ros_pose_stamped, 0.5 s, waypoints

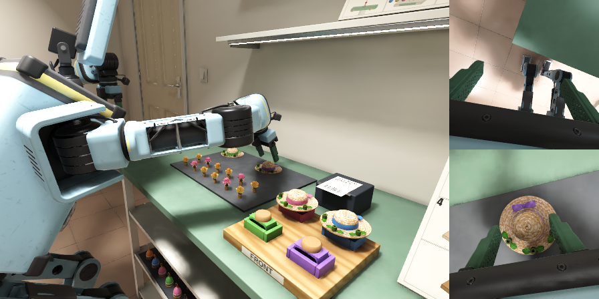R 728 -301 64, 43 -7 -90, -17 -99 0, 68. L 366 215 205, 0 0 -100, 0 -100 0, 110. Base. Camera -104 -849 407, 69 65 -31, 68 -73 0
right_pose: {position: {x: 0.7279, y: -0.3010, z: 0.0643}, orientation: {x: 0.971, y: -0.084, z: 0.221, w: 0.019}}
right_gripper: {position: 0.0683}
left_pose: {position: {x: 0.3659, y: 0.2149, z: 0.2051}, orientation: {x: 1.000, y: 0.000, z: 0.000, w: 0.000}}
left_gripper: {position: 0.1100}
base: {forward: 0.0000, left: 0.0000, turn_left: 0.000}

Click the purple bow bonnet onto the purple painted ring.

right_pose: {position: {x: 0.7270, y: -0.3037, z: 0.0306}, orientation: {x: 0.972, y: -0.080, z: 0.221, w: 0.018}}
left_pose: {position: {x: 0.3660, y: 0.2148, z: 0.2051}, orientation: {x: 1.000, y: 0.000, z: 0.000, w: 0.000}}
base: {forward: 0.0000, left: -0.0001, turn_left: 0.000}
